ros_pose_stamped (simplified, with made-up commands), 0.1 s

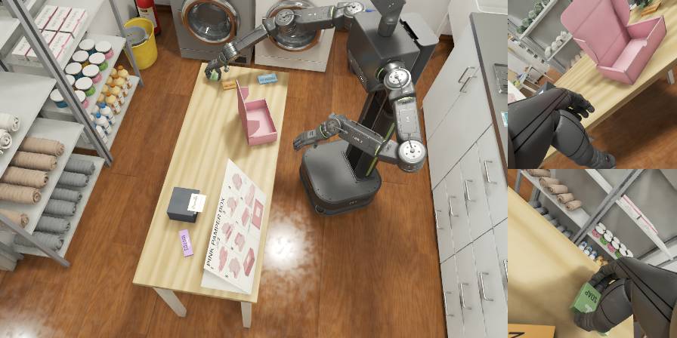R 698 -380 17, 0 0 -100, 90 -44 0, 38, tips 13 13 104, 18 63 105, 3 63 105, -10 63 102, -23 60 92. L 421 227 133, 1 0 -100, -94 35 -1, 66, tips 13 0 105, 18 -78 105, 3 -78 105, -10 -79 102, -23 -80 90. Base. Camera 888 1046 1448, -14 -50 -86, -96 27 1
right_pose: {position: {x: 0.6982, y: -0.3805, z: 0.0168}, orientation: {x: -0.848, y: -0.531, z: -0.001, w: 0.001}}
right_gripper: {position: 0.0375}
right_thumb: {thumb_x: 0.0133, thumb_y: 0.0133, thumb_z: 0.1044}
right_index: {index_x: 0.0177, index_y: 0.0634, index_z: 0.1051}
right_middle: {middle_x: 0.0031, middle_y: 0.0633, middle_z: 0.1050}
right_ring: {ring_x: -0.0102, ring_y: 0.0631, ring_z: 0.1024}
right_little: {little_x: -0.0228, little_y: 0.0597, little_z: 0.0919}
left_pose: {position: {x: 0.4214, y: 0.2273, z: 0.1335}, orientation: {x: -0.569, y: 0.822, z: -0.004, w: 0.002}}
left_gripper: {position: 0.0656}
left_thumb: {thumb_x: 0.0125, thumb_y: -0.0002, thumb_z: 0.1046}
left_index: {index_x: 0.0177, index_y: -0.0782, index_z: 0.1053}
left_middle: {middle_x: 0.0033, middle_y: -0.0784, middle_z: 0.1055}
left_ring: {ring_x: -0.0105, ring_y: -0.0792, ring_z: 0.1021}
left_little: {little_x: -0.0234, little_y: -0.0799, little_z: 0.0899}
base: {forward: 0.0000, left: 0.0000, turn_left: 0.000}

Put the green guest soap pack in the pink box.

right_pose: {position: {x: 0.6792, y: -0.3656, z: 0.0727}, orientation: {x: -0.843, y: -0.538, z: 0.000, w: 0.001}}
right_gripper: {position: 0.0229}
right_thumb: {thumb_x: 0.0130, thumb_y: 0.0274, thumb_z: 0.1017}
right_index: {index_x: 0.0175, index_y: 0.0558, index_z: 0.1040}
right_middle: {middle_x: 0.0033, middle_y: 0.0589, middle_z: 0.1041}
right_ring: {ring_x: -0.0108, ring_y: 0.0605, ring_z: 0.1015}
right_little: {little_x: -0.0227, little_y: 0.0595, little_z: 0.0919}
left_pose: {position: {x: 0.4212, y: 0.2272, z: 0.1337}, orientation: {x: -0.569, y: 0.822, z: -0.004, w: 0.002}}
left_gripper: {position: 0.0655}
left_thumb: {thumb_x: 0.0123, thumb_y: -0.0008, thumb_z: 0.1046}
left_index: {index_x: 0.0177, index_y: -0.0784, index_z: 0.1053}
left_middle: {middle_x: 0.0033, middle_y: -0.0786, middle_z: 0.1055}
left_ring: {ring_x: -0.0105, ring_y: -0.0790, ring_z: 0.1021}
left_little: {little_x: -0.0234, little_y: -0.0800, little_z: 0.0899}
